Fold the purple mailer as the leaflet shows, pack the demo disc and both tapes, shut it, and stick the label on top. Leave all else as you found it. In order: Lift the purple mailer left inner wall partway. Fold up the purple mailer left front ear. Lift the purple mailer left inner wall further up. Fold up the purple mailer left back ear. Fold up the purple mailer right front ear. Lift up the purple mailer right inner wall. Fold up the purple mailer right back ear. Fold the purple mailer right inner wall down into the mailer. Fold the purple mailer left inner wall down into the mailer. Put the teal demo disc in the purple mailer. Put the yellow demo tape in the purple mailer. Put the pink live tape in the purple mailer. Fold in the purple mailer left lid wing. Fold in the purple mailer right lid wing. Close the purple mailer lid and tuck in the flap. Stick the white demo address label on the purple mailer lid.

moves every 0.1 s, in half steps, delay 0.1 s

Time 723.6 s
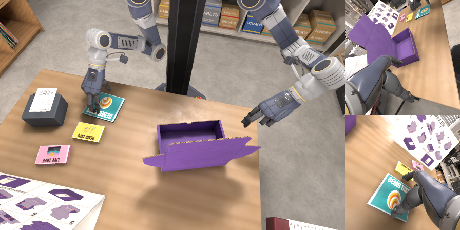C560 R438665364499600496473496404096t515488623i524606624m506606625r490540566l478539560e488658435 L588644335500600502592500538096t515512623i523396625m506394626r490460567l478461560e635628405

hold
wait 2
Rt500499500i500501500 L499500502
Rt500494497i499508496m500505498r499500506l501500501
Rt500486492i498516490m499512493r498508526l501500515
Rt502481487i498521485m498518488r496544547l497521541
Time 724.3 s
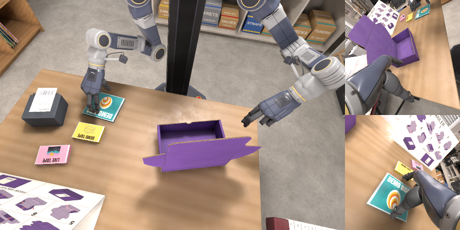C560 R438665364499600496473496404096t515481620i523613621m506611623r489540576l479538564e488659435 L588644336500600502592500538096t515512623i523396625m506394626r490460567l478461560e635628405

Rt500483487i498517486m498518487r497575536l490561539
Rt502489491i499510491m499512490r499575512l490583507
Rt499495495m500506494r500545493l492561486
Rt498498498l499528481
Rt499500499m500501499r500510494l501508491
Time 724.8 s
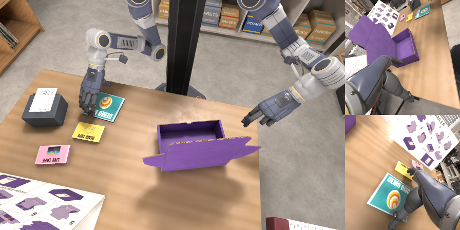C560 R438665364499600496473496404096t515464606i521630607m504630608r488624608l468621588e488659435 L588644336500600502592500538096t515512623i523396625m506394626r490460567l478461560e635628405

Rl501504495 Lt500501500i500497499
Lt500507498i500490496m500495498r500500503l501500501
Lt500515492i499479488m499488493r498490528l501502514
Lt502519487i498480485m498481486r495455547l497480540
Lt501517487i498486488m498482486r497424537l492438539
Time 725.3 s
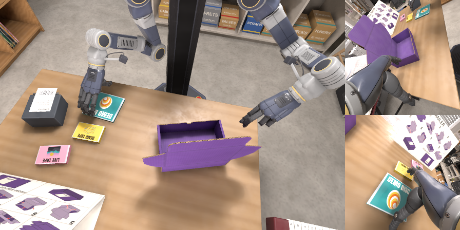C560 R438665364499600496473496404096t516464606i521630607m504630608r487631604l469625584e488659435 L588644336500600502592500538096t516526616i522377616m505382618r488449598l479461579e635628405

Lt499509491i499492491r498425511l489416508
Lt499505495i500496495m499494495r502452491l494439487
Lt499502497l499472481
Lt500501499m500499499r501492494l500492491
R499516502t499502501i500498501r500499502l501499501e519496500 Ll500496495
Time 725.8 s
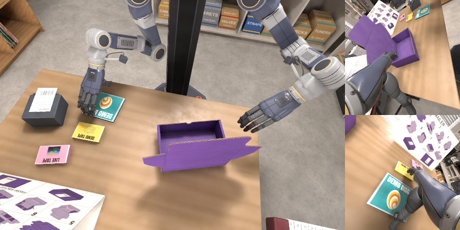C560 R438666364499600496473496404096t516464606i521630607m504630608r487631604l469625584e488659435 L588644336500600502592500538096t515536606i521370607m504370608r487371606l470377586e635628405

R497544501t499505504i500496502m500499501
R498558499t500505506i500492507m500493507r500493506l502494507
R500552500t500510509i500490509m500489510r500487510l502488511
R499536502t500509507i500490508m500488509r500487510l501489510
Rt500508505i500487508m500487508r500487509l501489509
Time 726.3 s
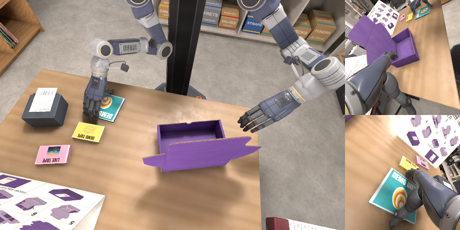C560 R438678364500600496473496404096t515474615i521619616m504620617r488619615l472613596e497656437 L588644336500600502592500538096t515536606i521370607m504370608r487369604l470376585e635628406

Rt500505503i500489507m500488507r500494504l500495504
R499502502t500501501i500499500m500501499r500498501l500499500
Rt500500499i500500499r500499500
Rt500503501i500494502m500497500r500498501l499500500
Rt500510504i500493504m500494503r500499500l500498502
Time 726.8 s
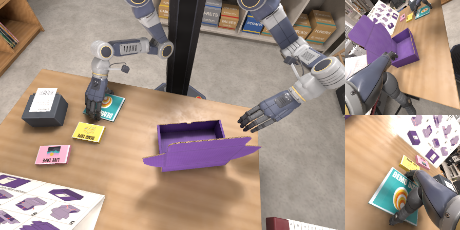C560 R438678364499600496473496404096t515475615i521614619m504616619r488614618l472606601e497656437 L588644336500600502592500538096t515536606i521370607m504370608r487369604l470376585e635628406

Rt500510504i500493503m500493503
Rt499510504i500492504r500498500
Rt499510504i500490504m500493503l500499501
Rt498511503i500489504r500498501
Rt498512504m500493502r500499500
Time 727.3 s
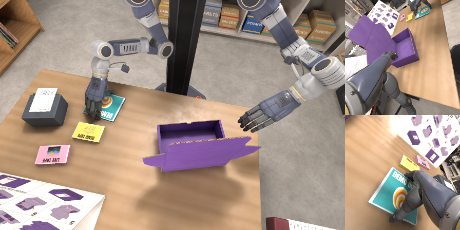C560 R438677364499600496473496404096t516478618i521614620m504613622r488614618l472604603e497656437 L588644336500600502592500538096t515536606i521370607m504370608r487369604l470376585e635628405

Rt498513504i500489504
Rt498514504i500488504r500498501
Rt498516505m500492502r500498501
R499506502500500500500
Rt498517505i499486505m500491502r501497501
hold
R500488500
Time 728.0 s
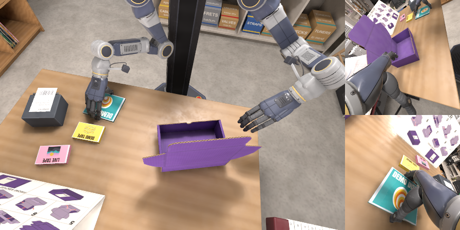C560 R438677364499600496473496404096t515478618i521614620m504614622r488614618l472603603e497656437 L588644336500600502592500538096t515536606i521370607m504370608r487369604l470376585e635628405

R503456499500496500500
R517432491498488499500
R542428481498474499500
R560434470500462500500
R572440466500454500500
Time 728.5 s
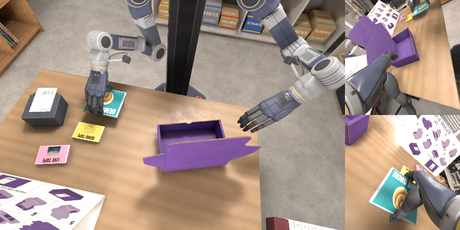C560 R446662360499600496491496401096t515479618i521614620m504614622r488614618l472603603e484659434 L588644336500600502592500538096t515536606i521370607m504370608r487369604l470376585e635628406

R577448465501450498500
R580458464501448498500
R581470462498448499500i500486505r500496501
R584480461499448497500
R585488460499448497500e435488452
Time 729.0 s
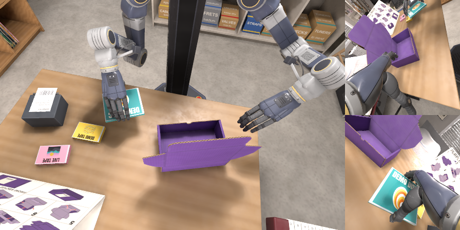C560 R468652350501600497538497408096t515479618i521614620m504614622r488614617l472603603e463659423 L588644336500600502592500538096t515536606i521370607m504370608r487369604l470376585e635628406

R585494460498448499500
R584498461498446499500
R585498460499446497500
R585498460499448497500t497516504
R586500458499448497500
